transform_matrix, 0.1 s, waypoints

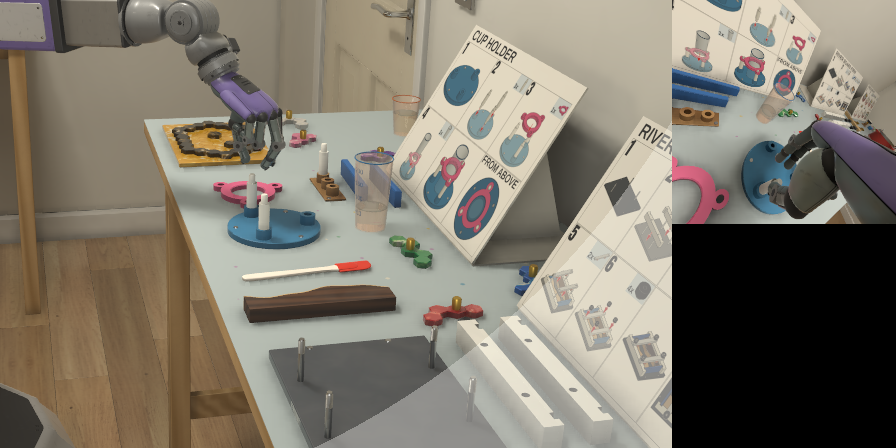R 684 -236 103, 0 -1 -100, 89 -46 0, 26, tips 15 27 122, 24 67 122, 6 68 123, -8 30 72, -18 30 63. Base. Camera 817 -1889 659, 0 93 -37, 100 2 4
matrix: 0.459 0.889 -0.002 0.684 0.889 -0.459 -0.007 -0.236 -0.007 0.002 -1.000 0.103; gripper: 0.026; thumb: 0.015 0.027 0.122; index: 0.024 0.067 0.122; middle: 0.006 0.068 0.123; ring: -0.008 0.030 0.072; little: -0.018 0.030 0.063
base: 0.000 0.000 0.000

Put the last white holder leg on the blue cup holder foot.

matrix: 0.467 0.884 -0.002 0.723 0.884 -0.467 -0.003 -0.167 -0.003 -0.001 -1.000 0.110; thumb: 0.014 0.027 0.122; index: 0.024 0.068 0.122; middle: 0.006 0.069 0.123; ring: -0.009 0.031 0.076; little: -0.018 0.033 0.069
base: 0.000 0.001 -0.001
